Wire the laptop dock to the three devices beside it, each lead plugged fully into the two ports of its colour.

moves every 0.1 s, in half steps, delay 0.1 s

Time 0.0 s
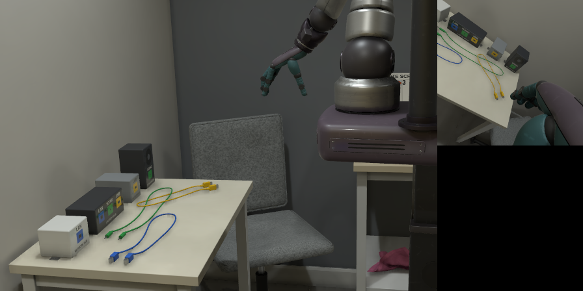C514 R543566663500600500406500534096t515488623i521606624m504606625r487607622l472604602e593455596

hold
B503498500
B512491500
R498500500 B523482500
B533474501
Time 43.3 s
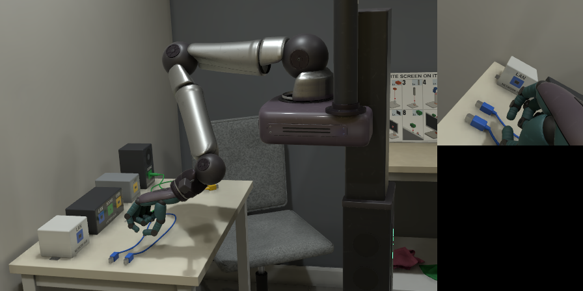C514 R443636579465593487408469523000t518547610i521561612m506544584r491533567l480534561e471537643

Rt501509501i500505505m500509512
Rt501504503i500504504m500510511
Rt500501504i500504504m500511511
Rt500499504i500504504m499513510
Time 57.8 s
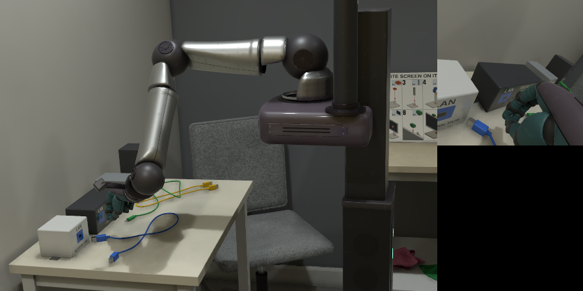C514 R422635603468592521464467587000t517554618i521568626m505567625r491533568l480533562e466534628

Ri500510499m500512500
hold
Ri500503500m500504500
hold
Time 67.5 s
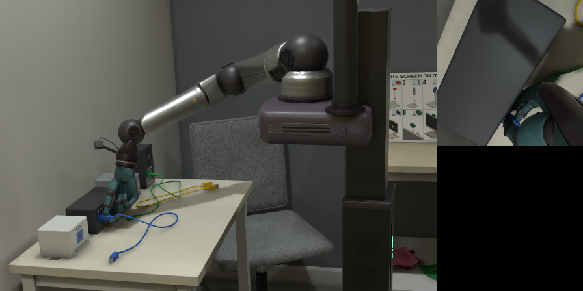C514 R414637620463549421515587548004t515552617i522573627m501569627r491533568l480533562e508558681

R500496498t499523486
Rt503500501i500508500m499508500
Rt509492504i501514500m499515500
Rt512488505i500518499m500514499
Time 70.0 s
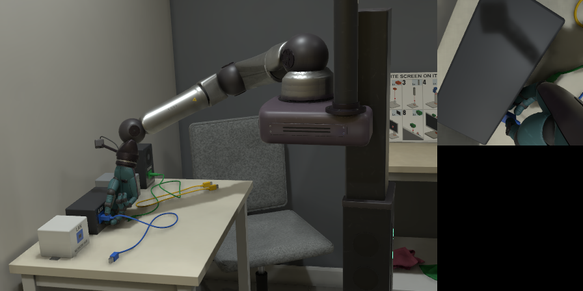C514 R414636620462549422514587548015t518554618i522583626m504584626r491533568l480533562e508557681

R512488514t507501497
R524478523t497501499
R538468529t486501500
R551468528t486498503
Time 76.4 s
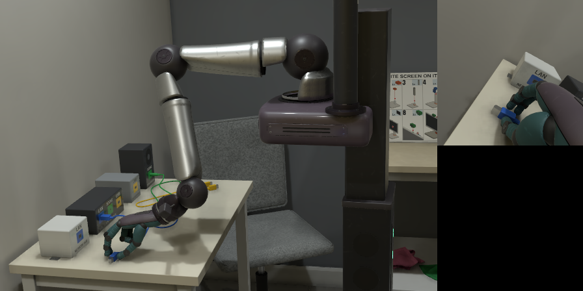C514 R431648574464592488409467524017t521552619i521584625m504584625r491533568l480533562e465537623

Ri501486500m500486500
Rt499504497i500486499m501489499
Rt499508495i500485499m501484497
Rt497512492i499484498m501484496
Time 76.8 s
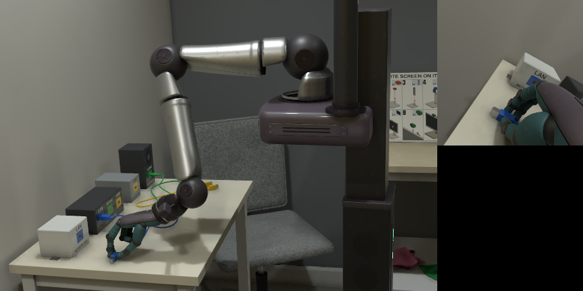C514 R431648574463592488409467524006t522550620i522572627m504570626r491533568l480533562e465536623

Rt497517489i499483496m501483495
Rt497522486m500483494
Rt497527483i499484496m500483492
hold
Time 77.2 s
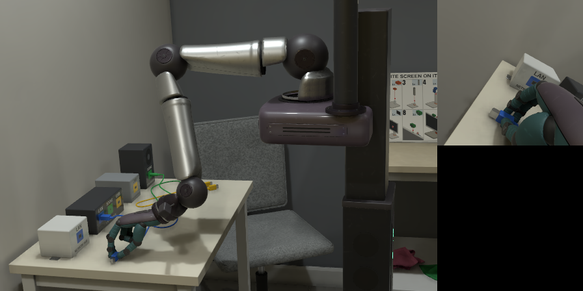C514 R431648574463592488409466524004t520551619i522572627m503568626r491533568l480533562e465536623

hold
hold
R504490501
R503474503500502498500
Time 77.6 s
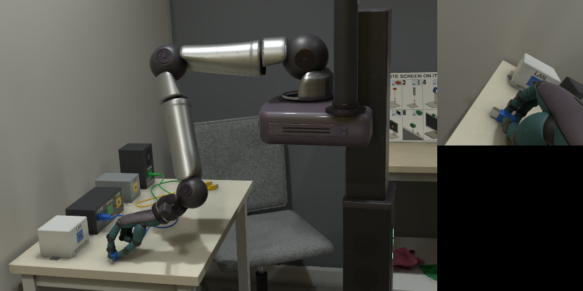C514 R431648574463592488409467524003t520553619i521573627m502568626r491533568l480533562e465536622

R501450504499512494500
R498434507497526488500
R494436510492542475500e509442520
R491446515486552462500e513446536
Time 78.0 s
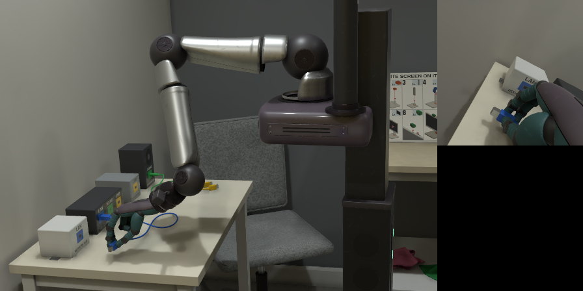C514 R430638575469595491411474538003t520552619i521573627m502568626r491533568l480533562e466527625

R490462517478556454500
R490470517472558454500
R490480517466558455500
R490486519462556458500
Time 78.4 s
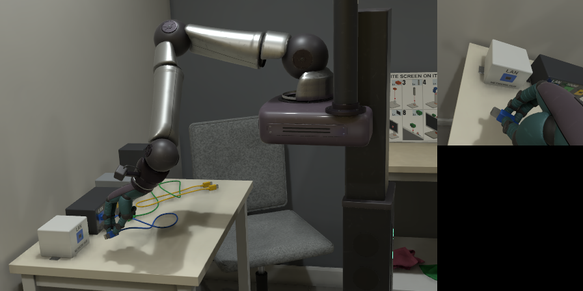C514 R429632578492598482428507569003t520552619i521573627m502568626r491533568l480533562e469521633

R493492520457556461500
R495496522452556467500e529532581
R495500522449556472500
R493504522447556478500
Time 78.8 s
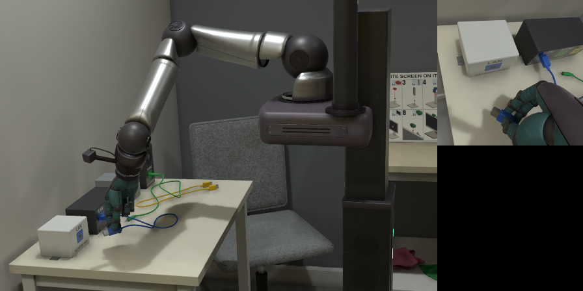C514 R428632580502590455461542582003t520553619i521573627m502568626r491533568l480533562e474525647

R495508522444556483500
R497512521444556490500
R497514521443554496500
R496516517442554500500
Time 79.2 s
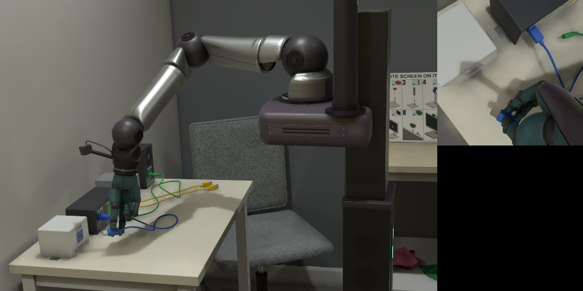C514 R426633583487569429493571570003t520553619i521573627m502568626r491533568l480533562e483535663

R498518515448550505500
R497518511454544507500e561572553
R498514507467532508500
R499510504479520505500
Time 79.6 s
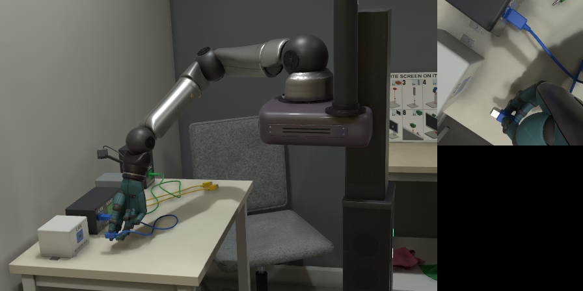C514 R424635585463545419507589546003t520553619i521573627m502568626r491533568l480533562e494547673

R500506502489510505500
hold
hold
hold
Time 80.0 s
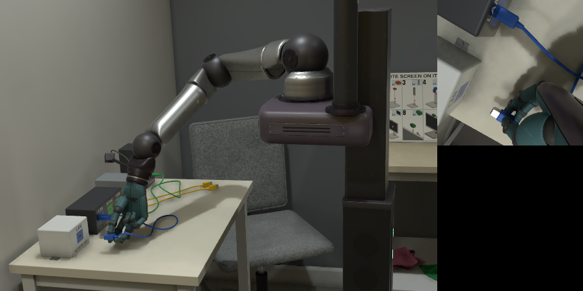C514 R424636585459540418507591541003t520553619i521573627m502568626r491533568l480533562e496550674

hold
hold
hold
R500500500
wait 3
R486500503502500500500
R471500507
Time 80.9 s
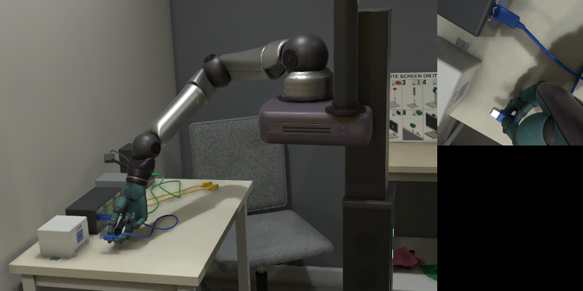C514 R423636585459540418507591541003t520553619i521573627m502568626r491533568l480533562e496550674

R452500512504502501500
R445500512
R453500510
R467500508
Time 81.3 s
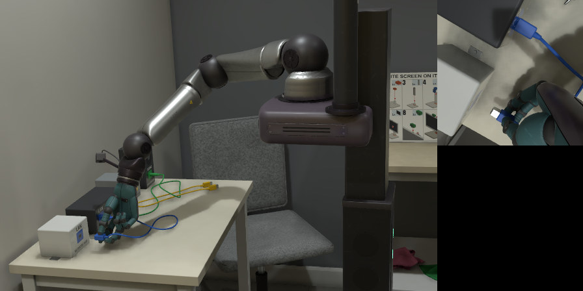C514 R415637587458542419507590543003t520553619i521573627m502568626r491533568l480533562e492550671

R485498506500500502500
R495498503
hold
hold
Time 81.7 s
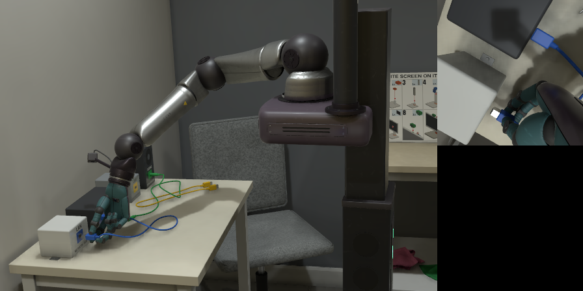C514 R411637588458542419506590543003t520553619i521573627m502568626r491533568l480533562e492551670

hold
R500500500
R497500503
R495498503
R492498502
R492498502
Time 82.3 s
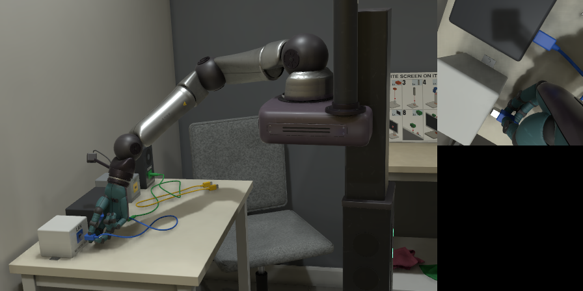C514 R410637588458542419506590543003t520553619i521573627m502568626r491533568l480533562e491551670

R494498501
R497498503
Rt494507496m503499499
Rt494510495m505498499
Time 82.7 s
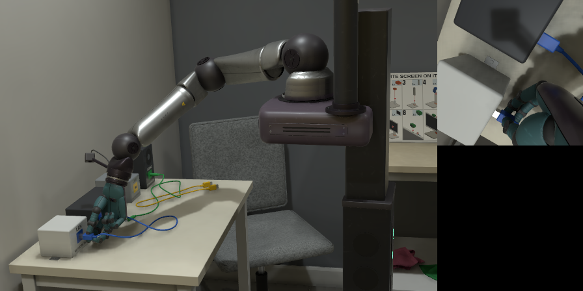C514 R409637589458542419506590543003t520552619i521573627m502568626r491533568l480533562e491552669

Rt494514493m505496498
Rt495517491m505493498
Rt495520488m503489497
Rt495522486m501485495
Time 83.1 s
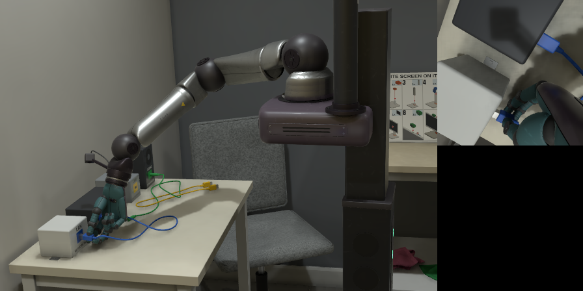C514 R409637589458542419507590543005t519553619i522573627m506572626r491533568l480533562e491552669

R492494502
R486492503
R481492505
R475490506
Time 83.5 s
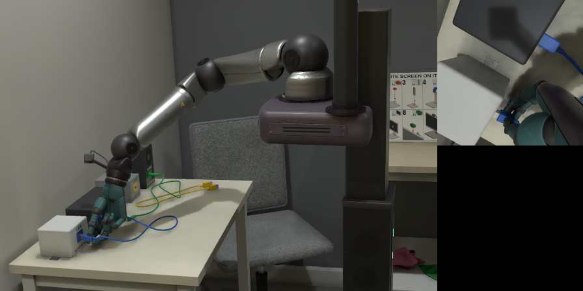C514 R409637589459542419508590543005t517554619i522574627m505573627r491533568l480533562e491552669

R471488507t497505496
R469486508t499507495
R475490506t504509494m500484495
R478490503t509514492m499488496
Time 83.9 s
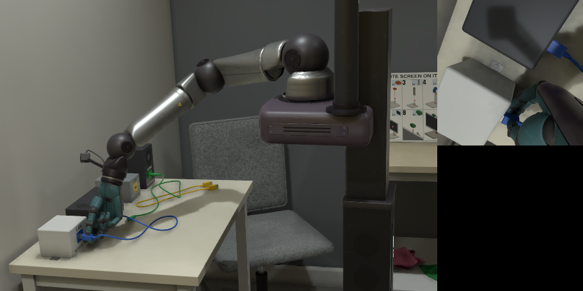C514 R406637590459543419508590543005t510552618i521572627m507572627r491533568l480533562e490553668

Rt514518490m499490497
Rt517521488m499491497
hold
hold
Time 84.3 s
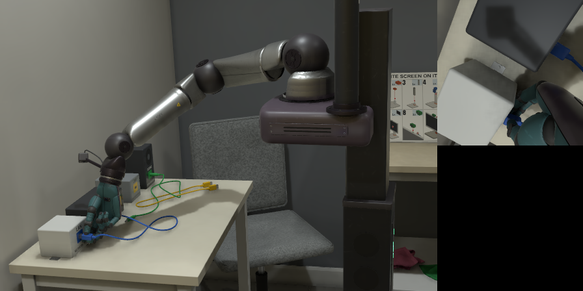C514 R405637590459543419508590543005t514553618i521573627m505574627r491533568l480533562e490553668

hold
hold
R482494502
R480496503
R476494504
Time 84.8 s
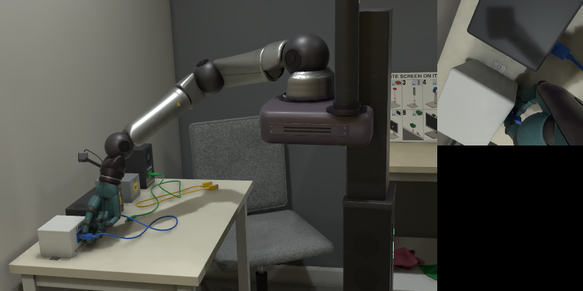C514 R405636590459543419508590543005t516554618i520574627m505574627r491533568l480533562e490553668

R474494504
R472494505
R470494505
Rt506504499m500491497
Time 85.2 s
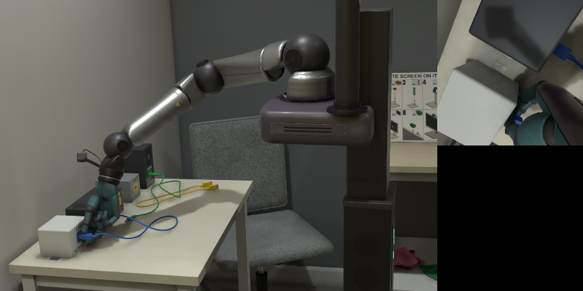C514 R405636590460543419509590543005t516554618i519574627m505574627r491533568l480533562e489553667

R471494507t507506498m499492498
Rt508509496m499493498
Rt508514492
R474492504t509518489
Rt509522486m499494498
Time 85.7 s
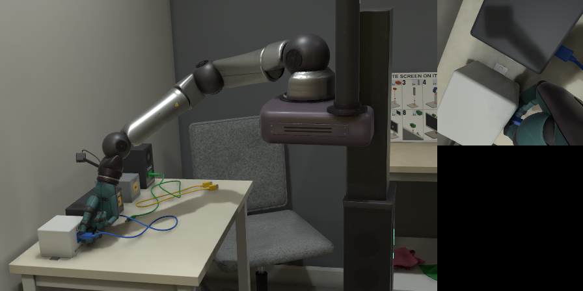C514 R404637590460543419509590543006t518552619i518573627m503573627r491533568l480533562e489553667

hold
R476494504
R490496501
R501500498
R503500497
